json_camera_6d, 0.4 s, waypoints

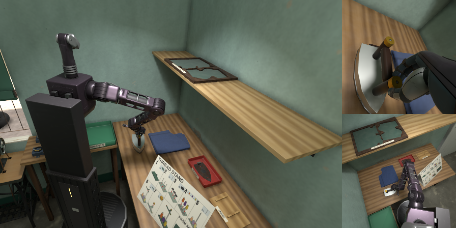R -244 168 1452, -8 85 51, 38 -45 81, 21, tips 13 22 104, 21 56 105, 4 55 105, -8 35 47, -18 35 42. Base. Camera 1048, 8 -85 -51
{"arm": {"position": [-0.244, 0.168, 1.452], "rotation": [-0.921, -0.259, 0.291, 0.382, -0.450, 0.807], "gripper": 0.021, "thumb": [0.013, 0.022, 0.104], "index": [0.021, 0.056, 0.105], "middle": [0.004, 0.055, 0.105], "ring": [-0.008, 0.035, 0.047], "little": [-0.018, 0.035, 0.042]}, "base": [0.000, 0.000, 0.000]}

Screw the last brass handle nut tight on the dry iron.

{"arm": {"position": [-0.244, 0.169, 1.451], "rotation": [-0.901, 0.161, -0.404, -0.427, -0.497, 0.755], "gripper": 0.032, "thumb": [0.013, 0.017, 0.104], "index": [0.021, 0.061, 0.105], "middle": [0.005, 0.062, 0.105], "ring": [-0.008, 0.034, 0.052], "little": [-0.018, 0.034, 0.047]}, "base": [0.000, 0.000, 0.000]}
